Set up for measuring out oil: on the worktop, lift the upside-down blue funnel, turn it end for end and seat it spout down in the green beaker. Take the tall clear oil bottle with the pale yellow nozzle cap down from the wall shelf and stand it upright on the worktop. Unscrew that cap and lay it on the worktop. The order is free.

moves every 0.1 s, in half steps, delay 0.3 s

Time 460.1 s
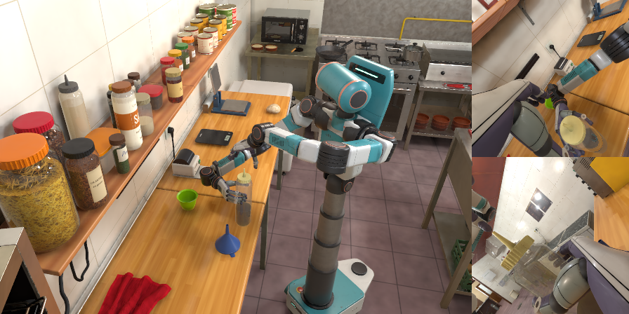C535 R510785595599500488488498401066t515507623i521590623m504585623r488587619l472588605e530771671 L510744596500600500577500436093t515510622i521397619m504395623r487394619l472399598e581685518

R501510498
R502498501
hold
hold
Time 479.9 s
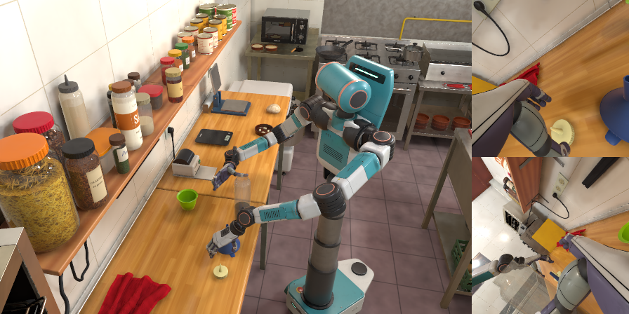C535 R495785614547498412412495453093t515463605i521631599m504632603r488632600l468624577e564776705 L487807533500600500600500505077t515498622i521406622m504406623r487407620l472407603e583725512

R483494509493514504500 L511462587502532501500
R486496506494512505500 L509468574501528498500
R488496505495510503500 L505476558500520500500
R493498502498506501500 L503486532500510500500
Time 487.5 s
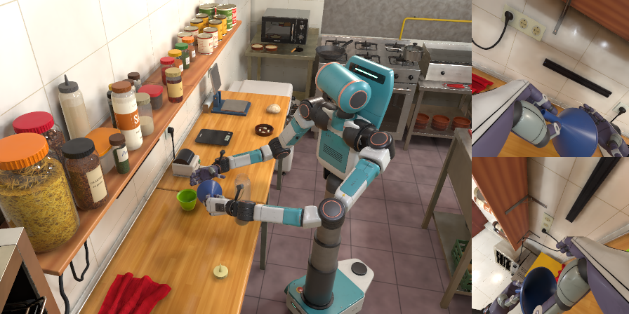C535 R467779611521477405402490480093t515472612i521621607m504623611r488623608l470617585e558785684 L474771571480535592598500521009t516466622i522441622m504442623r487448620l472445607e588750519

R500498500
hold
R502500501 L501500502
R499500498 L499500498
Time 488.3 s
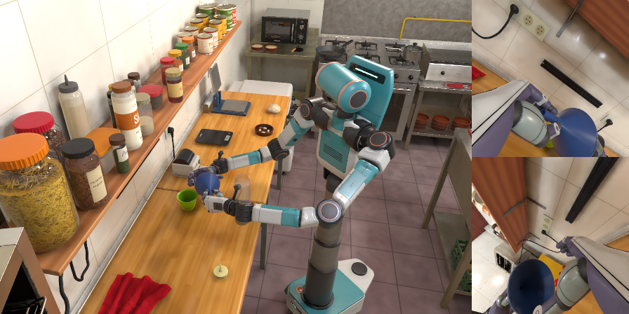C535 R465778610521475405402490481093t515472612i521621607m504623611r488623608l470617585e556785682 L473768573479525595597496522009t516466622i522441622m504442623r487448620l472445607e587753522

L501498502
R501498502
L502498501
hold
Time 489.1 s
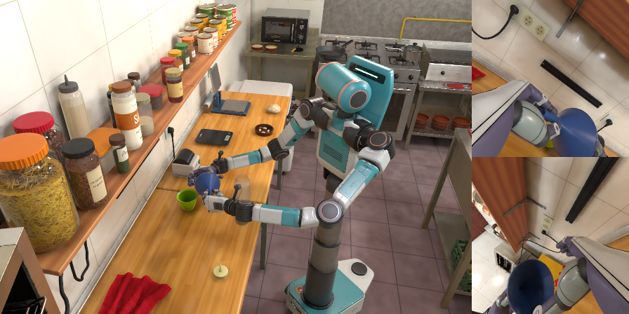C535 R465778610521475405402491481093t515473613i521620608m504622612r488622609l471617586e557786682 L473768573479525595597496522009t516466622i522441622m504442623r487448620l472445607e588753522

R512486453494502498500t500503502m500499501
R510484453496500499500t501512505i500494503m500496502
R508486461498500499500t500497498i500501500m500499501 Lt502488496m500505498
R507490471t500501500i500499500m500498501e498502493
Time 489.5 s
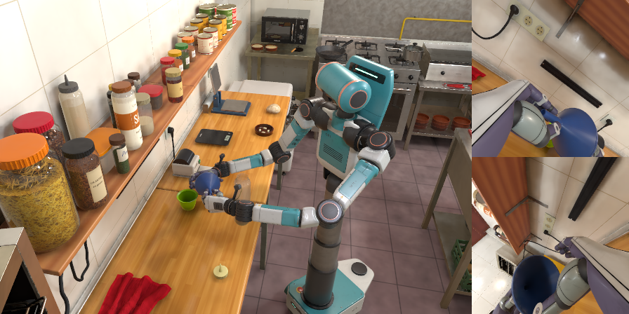C535 R467776601519470406402491483093t515478617i521616610m504619614r488619611l471614589e558788676 L473768573479525595597496522009t516466622i522441622m504442623r487448620l472445607e588753522

R505494485t500512503i500495502m500496502r500497502l500498502
Rt500496497i500502499m500501500r499500500l499500500
Rt500492496i500504499l500500499
Rt500488494i500505498r500501499l500501499
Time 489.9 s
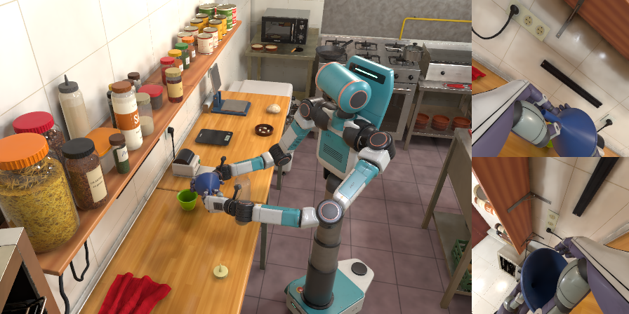C535 R469774594519470407402491483093t515484619i521613612m504616615r488619611l471614589e558789674 L473768573479525595597496522009t516466622i522441622m504442622r487448620l472445607e588753522

Rt500495497i500502499
Rt500503501i500497502m500497502r500496503l500498502
Rt499505503i500495504m500495504r500495503l500496503
R502498501r500495503l500496503
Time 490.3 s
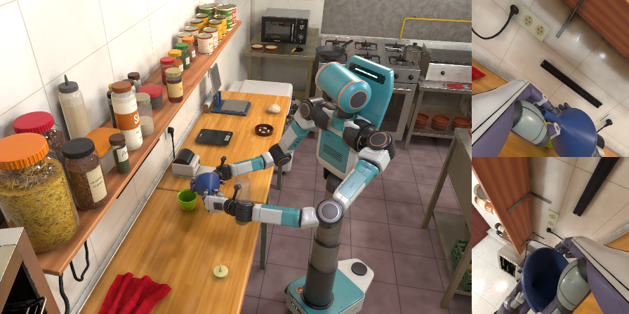C535 R468774594519470407402491483093t516478616i521618610m504618615r487619611l471614589e558789674 L473768573479525595597496522009t516466622i522441622m504443622r487448620l472445607e588753522

Ri500495503m500495503r500495503l500496503
Rt500500499i500493504m500494503l500495504
Rt501500499i500495503m500494503r500496502l500494505
Rt500502500i500499500m500495503r500496503l500495504
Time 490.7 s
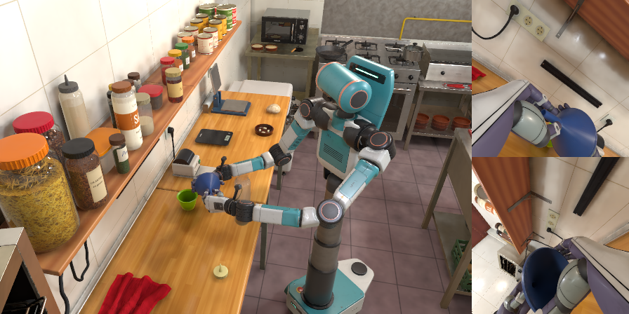C535 R469774594519470407402491483093t514483619i521613614m504613619r487613615l471609592e558789674 L473768573479525595597496522009t516466622i522441622m504443622r487448620l472445607e588753522

Rt500503502m500495502l500496503 Lt502486495i498510497
Rm500500499r500496502l501496503 Lt502484494i498511497m500505498
Rt500503501i500495503m500499500 Lt501486495i499510497
Rt500508502i500493504m500497501r500496502 Lt502484495i500511497
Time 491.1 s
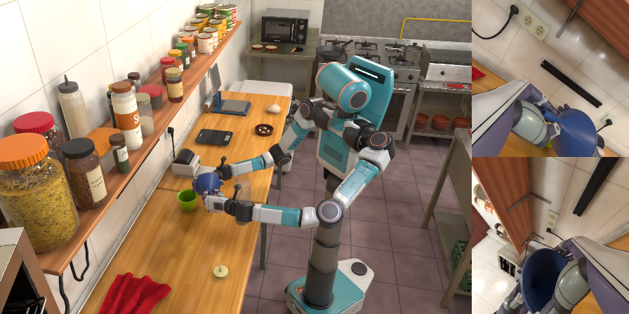C535 R469774594519470407402491483093t515483618i521610615m504608622r487609618l471603597e558789674 L473768573479525595597496522009t516466622i522441622m504443622r487448620l472445607e587753522

Rt499511502i500492503m500495501r500497501 Lt501486495i500510497m501504498
Rr501496501 Lt502483494m501504498
Rr501495502 Lt502481493i499511497
R501498498t498507501 Lt502480492m500505498
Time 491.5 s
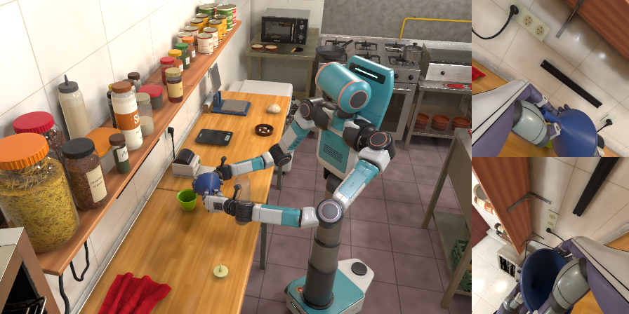C535 R469774594519470407402491483093t516486620i521609617m504607622r487609618l472600599e558789674 L473768573479525595597496522009t516467622i522442622m504443622r487448620l472445607e587753522

Rm501495501
hold
Lt501490497i499506498m501502499
Lt500501500i500501500m501500500
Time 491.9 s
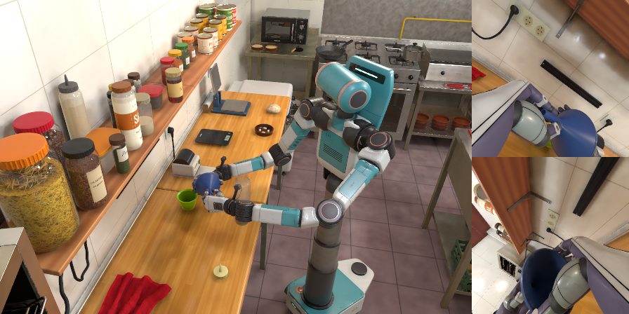C535 R469774594519470407402491483093t516487620i521608617m504607621r487608619l472600599e558789674 L473768573479525595597496522008t516466622i522442622m504443622r487448620l472445607e588753522

Li500499500m500499500r500499500l500499500
Lm500499500
R501500504 Lt500501500i500499500m500499500r500498500l500498500
R498502512 Li500499500m500498500r500498500l500498500
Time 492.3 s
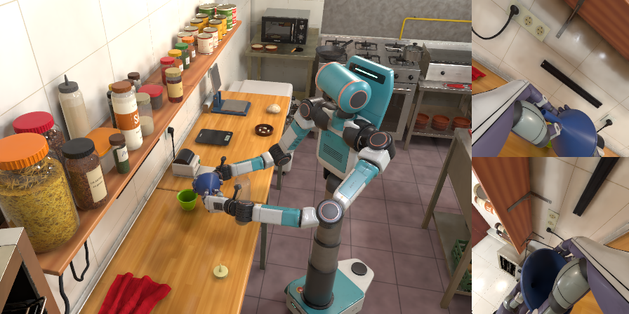C535 R469774594519470407402491483093t516486620i521608617m504606622r487608619l472600599e558789674 L473768573479525595597496522011t516468622i522441622m504442622r487447620l472445607e588753522

R494504527502500501500 L502498494t500505500i500495501m500494500r500495500l500494501
R487508544508500502500 L505496483t499507499i499490500m500491500r501494499l500489501
R484506545516500503500t496507501 L507492471t499509500i499487500m500489501r500484500l500485500
R483500535527500506500 L511488464t499509500i500489500m500489501r500482500l500487500
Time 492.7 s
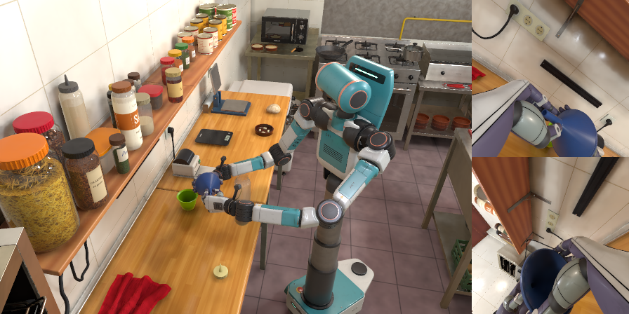C535 R468774597519470406402491483093t516486620i521608617m504606622r487608619l472600599e558788675 L473768573479525595597496522016t516469622i522438623m504439622r487444620l472442608e588753522

R483494522533500508500 L510486461t500510500i500491499m500489500l500487499
R481494513536500507500 L507490464t500511500i500491499m500489500r500488500l501491499
R483494509536498507500e461446561 L506494475t500511500i500490499m500488500r500487500l501491498
R482492511537498509500e457438558 Lt500511500i500489499m500489500r500486500l501491498
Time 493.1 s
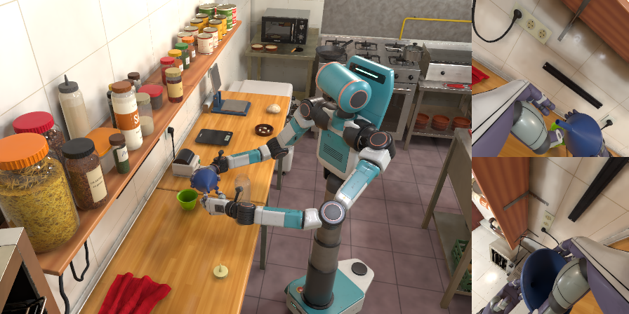C535 R464775605520489403402490481093t515486620i521608617m504606622r487608619l472600599e553782686 L475766566479525595597496522041t515480622i521424624m504425623r488426620l472425608e590752519

R483492514537500509500e461436553 Lt500511500i500490499m500489500r500488500l500491497
R483492514535500508500e462434549 Lt500507500l500492497
R483492514535500508500 Ll499494498
R483494514535500508500
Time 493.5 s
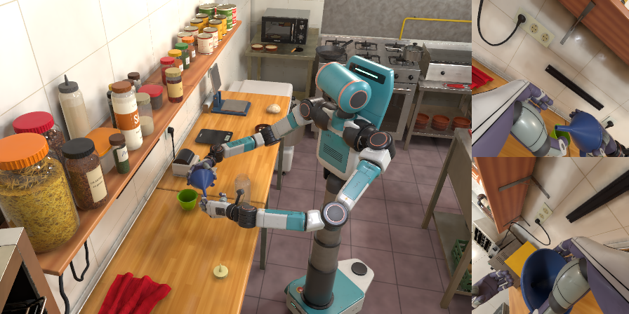C535 R460775607521517404403490478093t515486620i521608617m504606622r487608619l472600599e545770699 L475765563479525595597496522068t515494622i521411623m504411623r488410620l473413605e591752518

R484492512535500508500t498507501i499494502 L500498500
R484492510537500509500
R484492512537500509500
R484492512536500507500
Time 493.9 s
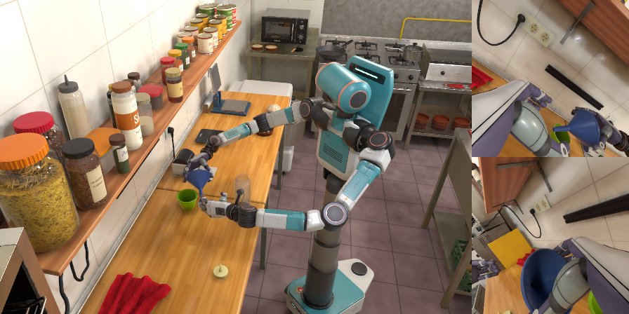C535 R456775610519543412404491475093t515486620i521608617m504606622r487608619l472600599e536754707 L475765563479525595597496522075t515497622i521408622m504407623r488407620l472408603e591752517

R484494512536500507500
R483494509535498508500
R484494510537498509500
R484494510537500509500
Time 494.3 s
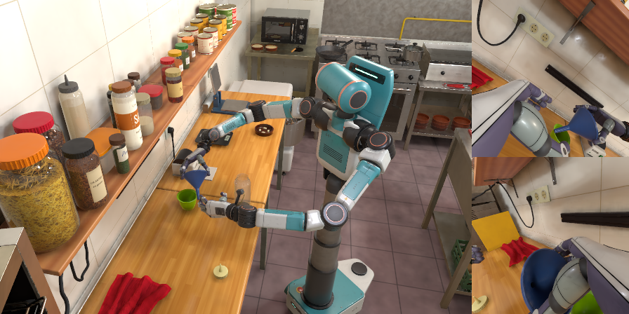C535 R452775613516567427404493472093t515486620i521608617m504606622r487608619l472600599e530741709 L475765563479525595597496522075t515497622i521408622m504407623r488407620l472408603e591752518

R484492510535500508500
R485492508535500508500
R483494507535500508500t499506501m500495502
R483494507535500508500
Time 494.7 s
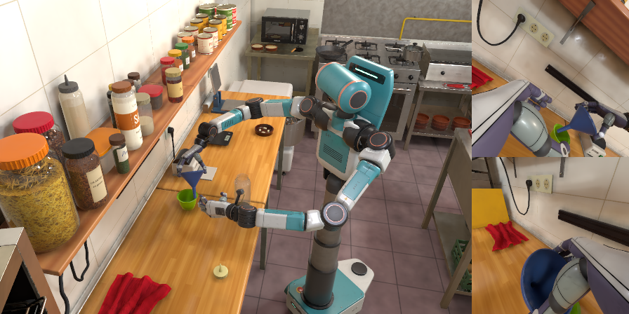C535 R448774616511585449405494470093t515486620i521608617m504606622r487608619l472600599e526737706 L475765563479525595597496522075t515497622i521408622m504407623r488407620l472408603e591752518

R485496508537500509500
R485496508537500509500
R485502508536500507500
R484514510536500507500
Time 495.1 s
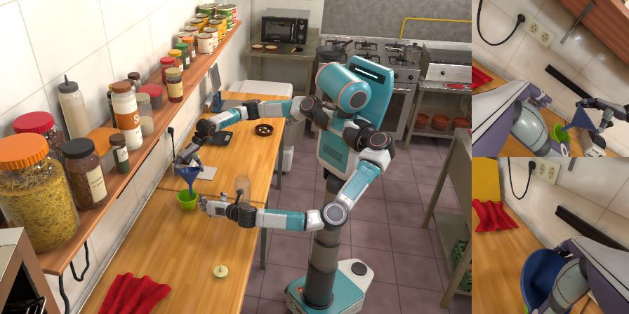C535 R444774619505596474405497469093t516486620i521607617m504606622r487607619l472600599e521737700 L475765563479525595597496522075t515497622i521408622m504407623r488407620l472408603e591752518

R489526507527500506500
R497536503513500504500
R499534502t497507501i500495502
R499518502
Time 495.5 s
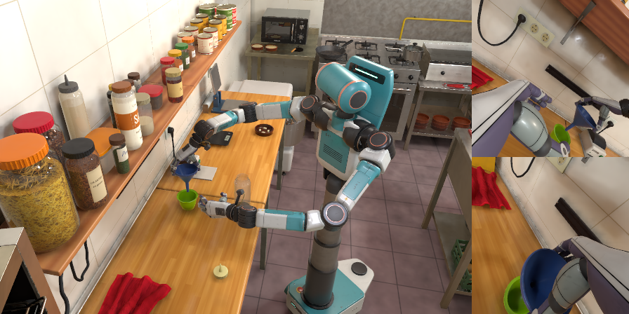C535 R441777621500600498405500468093t516486620i521607617m504606623r487607619l472600599e517738693 L476765562479525595597496522075t515497622i521408622m504407623r488407620l472408603e591752518

L502498501
hold
hold
hold
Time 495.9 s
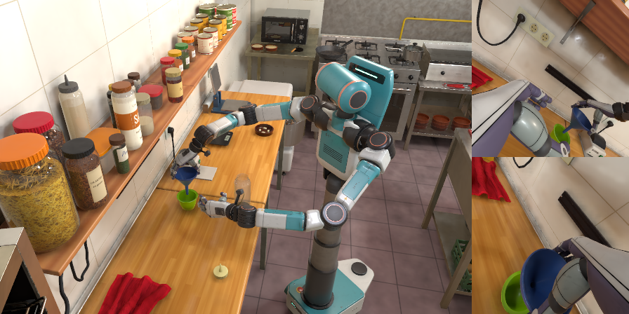C535 R440782622500600500405500468093t516486620i521608617m504606623r487607619l472600599e518739693 L475765563479525595597496522075t515497622i521408622m504407623r488407620l472408603e590752518

hold
L502500499
Rt496507501r501496501
hold
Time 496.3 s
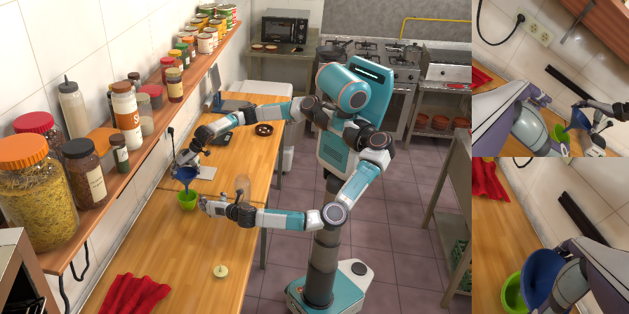C535 R440782622500600500405500468093t516486620i521608617m504606623r487607619l472600599e518739693 L475765563480525595597496522075t515497622i521408622m504407623r488407620l472408603e590752518

hold
R501514498502500501500
R499528498504500501500
R499542498506500500500r501498501 L500500500
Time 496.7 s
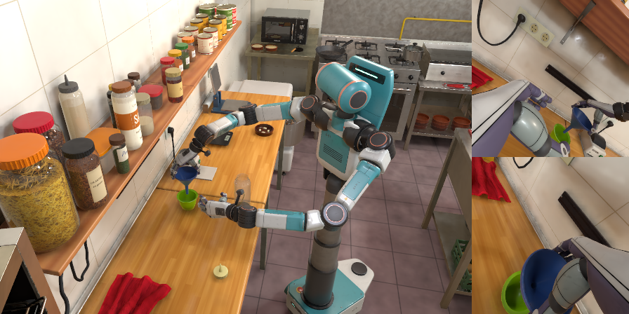C535 R441782622500600500405500468093t515486620i521608617m504606622r488607619l472600599e518739693 L475765562479525595597496522075t515497622i521408622m504407623r488407620l472408603e591752518

R499550498506500500500
R499552498506500502500
R498548499t498506501i499495502r501495502e501512490
R501546498
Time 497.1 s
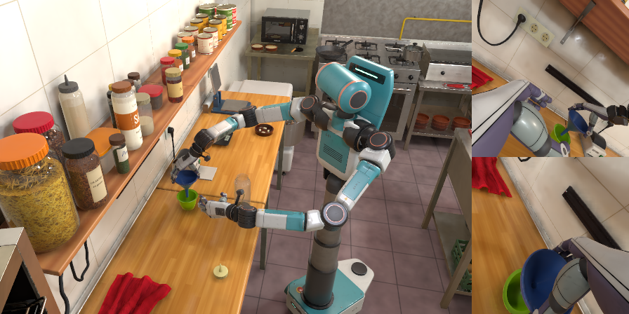C535 R440791621500600504405501468093t514486620i521608617m504606622r488608619l472600599e518742690 L475766562479525595597496522075t515497622i521408622m504407623r488407620l472408603e590752518

R502542501
R502532501
R500518500
R502508501t499507501r500496501
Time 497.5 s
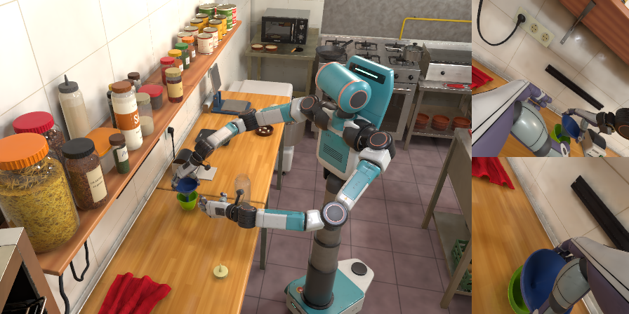C535 R440801621499600505405501468093t515485620i521608617m504606623r488607619l472600599e518746688 L475766562479525595597496522075t515497622i521408622m504407623r488407620l472408603e590752518

R502502501
hold
hold
R500498500 L502498501
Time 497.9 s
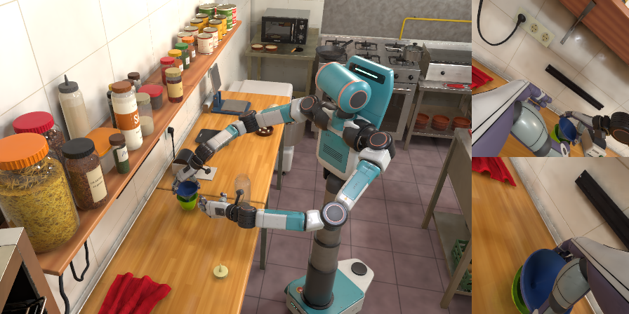C535 R440804621499600505405501468093t515486620i521608617m504606623r488607619l472600599e519747688 L475766562479525595597496522075t515497622i521408622m504407623r488407620l472408603e590752518

R499498498r501498501 L501500498
R499500496
R501506498
R502510501r500496501
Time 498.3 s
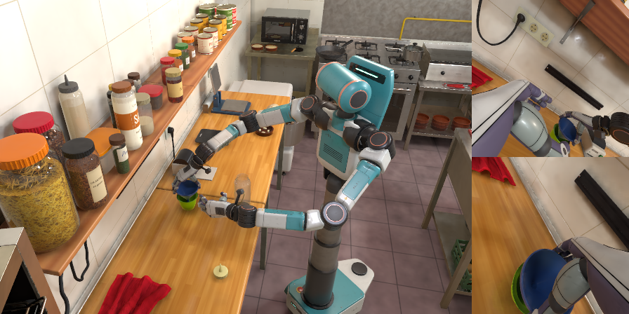C535 R440804621499600505405501468093t515486620i521608617m504606623r488607619l472600599e519747688 L475766563479525595597496522075t515497622i521408622m504407623r488407620l472408603e591752518

R501510502
R501510504
R501514502r501498501
R500498500
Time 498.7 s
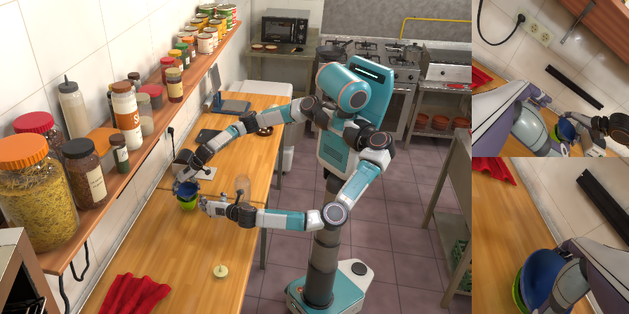C535 R440805621499600505405501468093t515486620i521608617m504606623r488606619l472600599e519747687 L475765563479525595597496522075t515497622i521408622m504407623r488407620l472408603e591752518

R502498501 L498500499
Rr500495502
hold
hold
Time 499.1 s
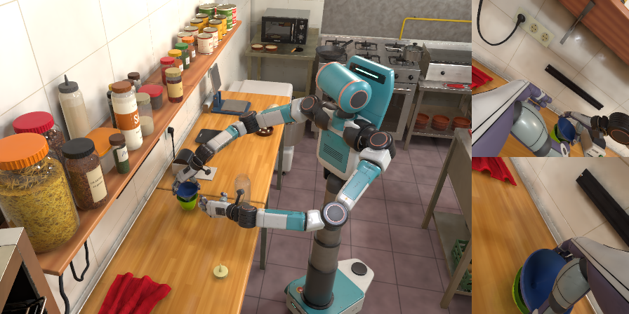C535 R440805621499600505405501468093t515486620i521608617m504606623r488607619l472600599e519747687 L475766563479525595597496522075t515497622i521408622m504407623r488407620l472408603e591752518

hold
Rt498504500i500497501m501497500r500497501
R501500502t500501500i500499500m500499500r500499500
Rt500499500i500501500m500501500r500501500
Rt500499500m500501500l500501500
Rt500499499i500501499m500501499r500501499l500501499
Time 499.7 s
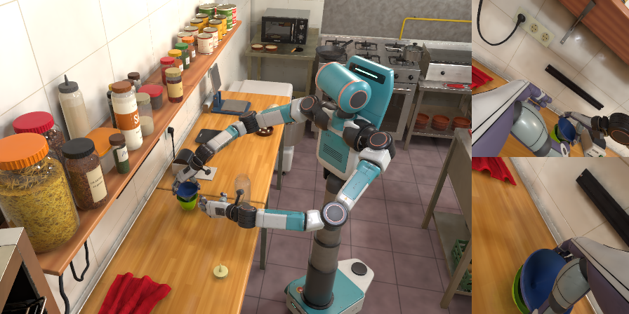C535 R440805621499600505405501468093t515485620i521608617m504606622r487607619l472600599e519747687 L475765563479525595597496522075t515497622i521408622m504407623r488407620l472408603e591752518

Ri500500499m500501499r500502499l500502499
R502492501t502497498i500506496m500504498r500504497l500504497
R502482499t500492496i500509493m500509494r501509494l500507495
R501468498t497490496i500510491m500511492r500512492l500510492
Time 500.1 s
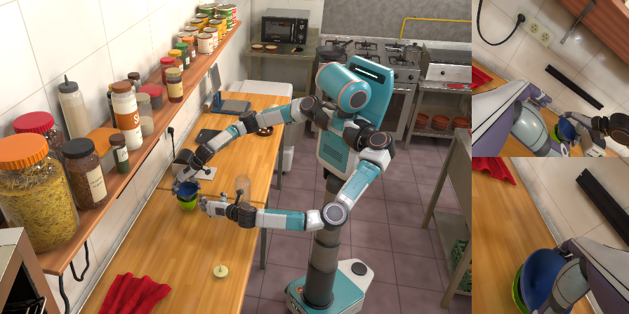C535 R440805621499600505405501468093t516484619i521611616m504608622r487609618l472600599e519747687 L475765563479525595597496522075t515497622i521408622m504407623r488407620l472408603e590752518

R502458501t497490493i500507493m500510492r500508494l499512490
R511452512t499491493i500507494m500511491r500507494l497512488
R524450524t501494494i500505496r500505495
R538456534r500506494l499505495
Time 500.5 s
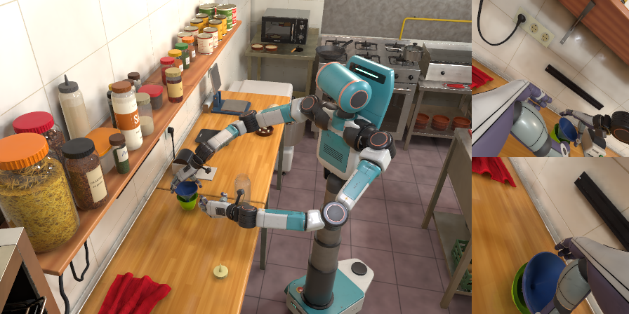C535 R440801620499600505405501468093t515474615i521620608m504618615r487620611l472610592e518745688 L475766563479525595597496522075t515497622i521408622m504407623r488407620l472408603e590752518

R546462541t501499498i500501499l499502497
R548464542r500502498 L502500499
R546466541
R539470537
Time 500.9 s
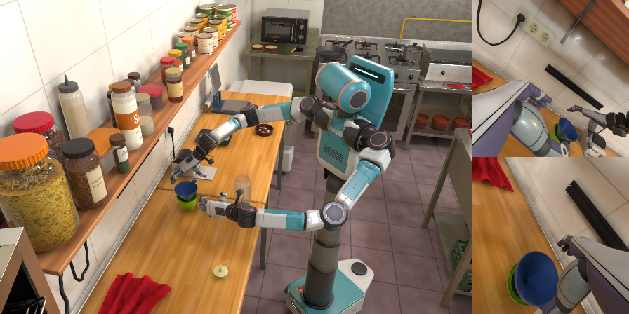C535 R446791626499600505405500468093t515467608i521626603m504627607r487627605l470620582e522739699 L475765563479525595597496522075t515497622i521408622m504407623r488407620l472408603e590752518

R529476528
R516488515
hold
hold
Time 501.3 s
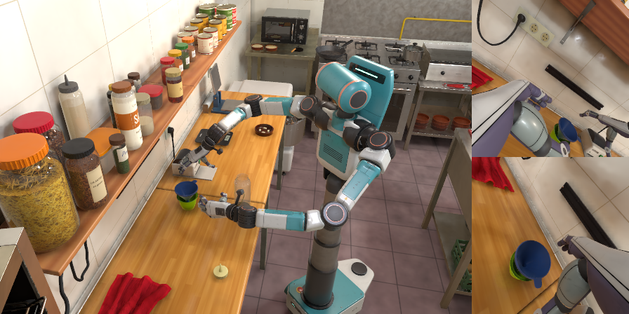C535 R455784635498600505405500468093t515467607i521626603m504628607r487628603l469621581e527731709 L475765562479525595597496522075t515497622i521408622m504407623r488407620l472408603e591752518

hold
hold
hold
hold
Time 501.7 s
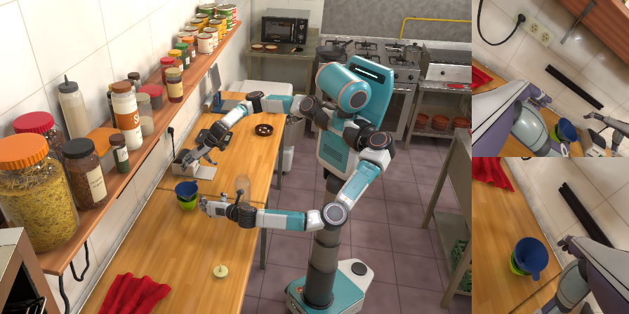C535 R456783636499600505405501468093t515467607i521626603m504628607r487628603l469621581e527731710 L475766562479525595597496522075t515497622i521408622m504407623r488407620l472408603e591752518

R501498502
hold
hold
R502500501
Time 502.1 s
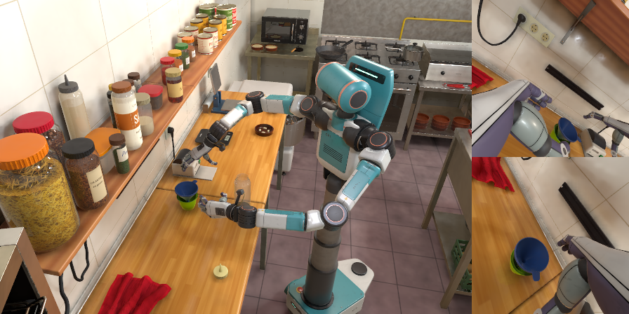C535 R456783636499600505405501468093t515467607i521626603m504628607r487628603l469621581e527731710 L475766562479525595597496522075t515497622i521408622m504407623r488407620l472408603e591752518

R500500500 L502498501
R499500498 L499500498
hold
hold
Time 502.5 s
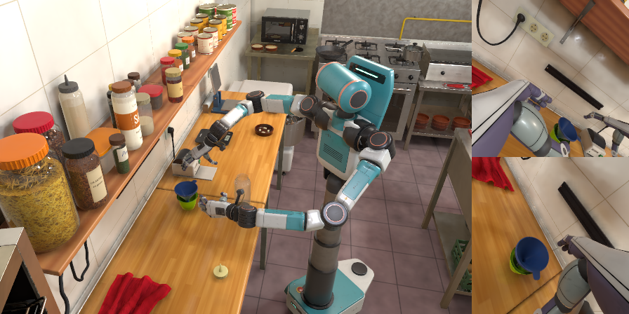C535 R457783637499600505405501468093t515467607i521626603m504628607r487628603l469621581e527731711 L475765563479525595597496522075t515497622i521408622m504407623r488407620l472408603e591752518

R502498501
hold
hold
hold
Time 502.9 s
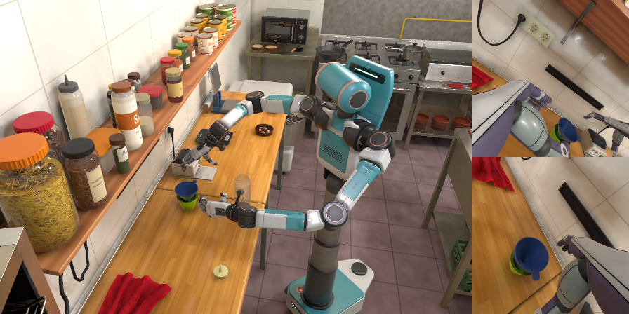C535 R456783636499600505405501468093t515467607i521626603m504628607r487628603l469621581e527731710 L475765562479525595597496522075t515497622i521408622m504407623r488407620l472408603e591752518

hold
hold
hold
hold
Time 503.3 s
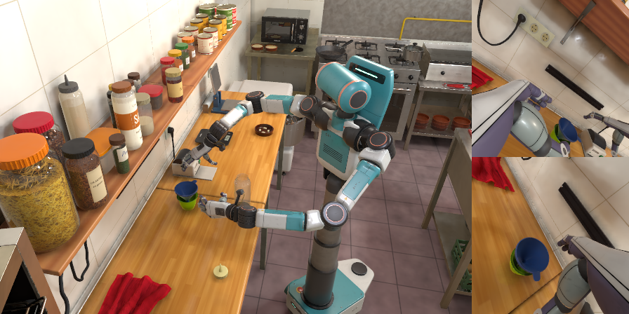C535 R456783636499600505405501468093t515467607i521626603m504628607r487628603l469621581e527731710 L475765562479525595597496522075t515497622i521408622m504407623r488407620l472408603e590752518

hold
hold
hold
hold
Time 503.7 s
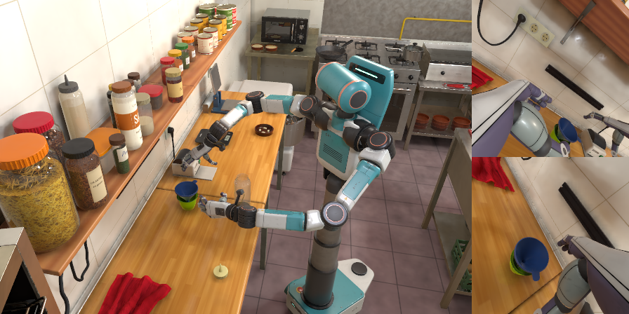C535 R456783636499600505405501468093t515467607i521626603m504628607r487628603l469621581e527731710 L475765562479525595597496522075t515497622i521408622m504407623r488407620l472408603e590752518

hold
hold
hold
R503498503
L502500501
L500500500
hold
L499498502
hold
R500500500
L502498499
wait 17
R502498501
hold
hold
R499500496
R501498498
done
